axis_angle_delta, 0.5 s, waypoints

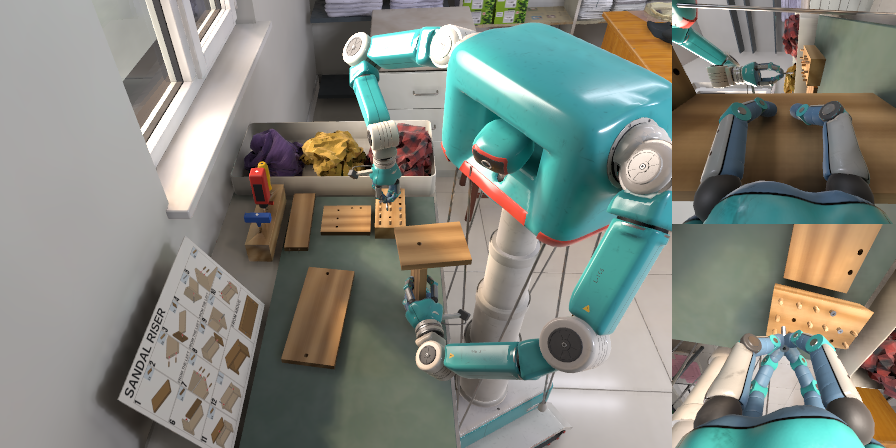R 204 -303 151, -5 0 -100, -88 -47 4, 1, tips 0 -7 122, 7 0 122, 0 8 122, -7 0 121. L 289 -8 135, -35 -94 1, -67 24 -71, 19, tips 0 18 121, 20 0 122, 0 -14 122, -14 0 121. Base. Camera 755 663 1090, -27 -68 -68, -90 43 -7

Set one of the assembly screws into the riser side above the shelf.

right position: 7.0 7.7 10.0; rotation: 0.12 0.99 -0.09 10.4; gripper: 0.0; thumb: 0.0 1.1 -0.6; index: -1.7 -0.1 -1.1; middle: 0.0 -1.6 -1.0; ring: 1.5 -0.1 -1.0
left position: 0.0 0.0 -0.8; rotation: 0.99 -0.13 -0.11 1.3; gripper: 0.4; thumb: 0.0 -2.9 -2.0; index: -4.2 0.0 -3.7; middle: 0.0 4.0 -4.1; ring: 3.8 0.0 -3.8
base: 0.0 0.0 0.0
